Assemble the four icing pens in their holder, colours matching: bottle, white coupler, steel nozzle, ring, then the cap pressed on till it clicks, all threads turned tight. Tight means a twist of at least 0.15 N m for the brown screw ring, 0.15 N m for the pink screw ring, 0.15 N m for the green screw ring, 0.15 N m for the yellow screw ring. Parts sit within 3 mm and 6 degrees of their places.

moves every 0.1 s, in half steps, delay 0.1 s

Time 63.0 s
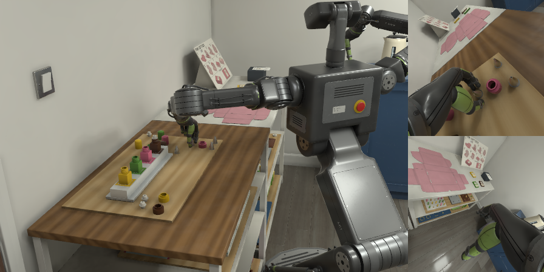C521 R653594733500600501466500594096t515488623i521606624m504606625r487607622l472604602e726562672 L481667669500600500473500404029t515476624i524431625m506431626r490460566l478461559e484594578

L500500500t500495500i500504500m501506500
L502498499
Li500504500m500506500
Lt500496500i500504500m500506499
Lt500496500i500504500m500506500
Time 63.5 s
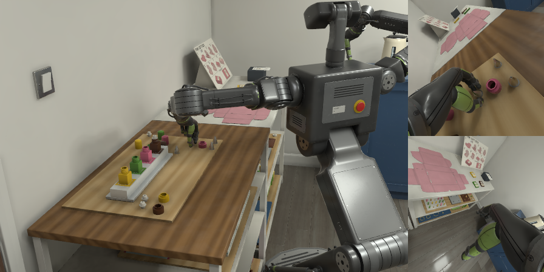C521 R653594733501600500466500594096t515488623i521606624m504606625r487607622l472604602e726562672 L481667669500600500473500404020t515471624i524435625m506437626r490460566l478461560e484594577

Lt500496500i500504500m500505500
Lt500498500i500504500m500502500
Lt500501500i500504500m500500499
Li500505500
L497496499i500505500
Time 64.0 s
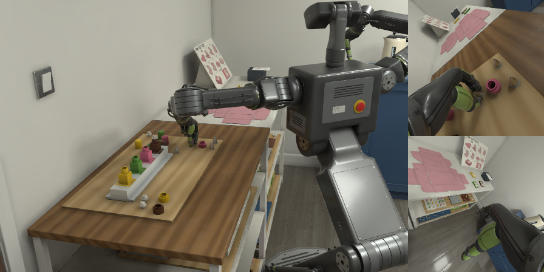C521 R653594733501600501466500594096t515488623i521606624m504606625r487607622l472604602e726562672 L481666669501600500473500404014t515470625i524442625m507440626r490460566l478461560e484594577

L489480491t500498500i499502500
L477460477t501493498m500502499
L463448460t501490498i499501499m500503499r500500497l501499498
L450440447t501493499
L441436438i499503498r500500497l501500497e523488458
